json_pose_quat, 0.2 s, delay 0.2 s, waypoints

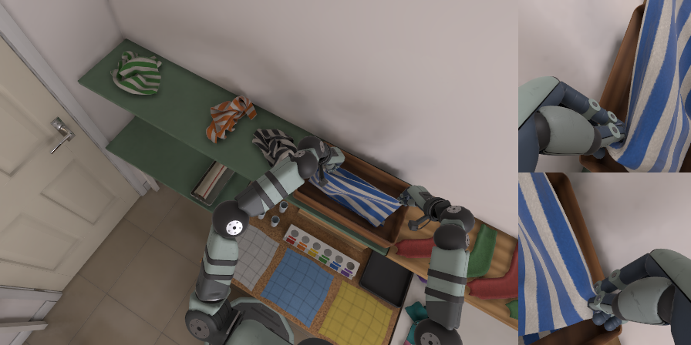R 646 -118 585, 1 6 -100, 81 59 4, 0, tips 14 44 103, 20 49 107, 3 35 102, -11 38 102. L 625 125 585, 0 -6 -100, -84 55 -3, 0, tips 16 -39 104, 18 -45 106, 3 -38 105, -10 -38 102. Base. Camera 130 147 1431, 39 17 -91, 52 -85 6
{"right": {"position": [0.646, -0.118, 0.585], "rotation": [0.008, -0.453, -0.891, -0.029], "gripper": 0.000, "thumb": [0.014, 0.044, 0.103], "index": [0.020, 0.049, 0.107], "middle": [0.003, 0.035, 0.102], "ring": [-0.011, 0.038, 0.102]}, "left": {"position": [0.625, 0.125, 0.585], "rotation": [0.012, 0.475, -0.880, 0.025], "gripper": 0.000, "thumb": [0.016, -0.039, 0.104], "index": [0.018, -0.045, 0.106], "middle": [0.003, -0.038, 0.105], "ring": [-0.010, -0.038, 0.102]}, "base": [0.000, 0.000, 0.000]}

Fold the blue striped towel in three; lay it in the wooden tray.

{"right": {"position": [0.657, -0.118, 0.578], "rotation": [0.015, -0.453, -0.891, -0.030], "thumb": [0.017, 0.070, 0.088], "index": [0.015, 0.022, 0.095], "middle": [0.004, 0.031, 0.100], "ring": [-0.011, 0.039, 0.102]}, "left": {"position": [0.638, 0.126, 0.578], "rotation": [0.008, 0.475, -0.880, 0.023], "thumb": [0.017, -0.068, 0.087], "index": [0.016, -0.023, 0.097], "middle": [0.004, -0.029, 0.100]}}
